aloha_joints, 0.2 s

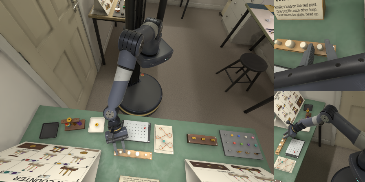R joints 53 75 57 78 29 76, 576 -498 38, 74 -18 -65, -24 -97 0, 29. Torso joints 546. Camera 680 -506 802, -43 30 -85, 50 86 6
[0.917, 1.300, 0.989, 1.364, 0.511, 1.326, 0.26, 0.546]

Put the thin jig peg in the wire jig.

[0.913, 1.309, 0.984, 1.372, 0.503, 1.314, 0.26, 0.546]
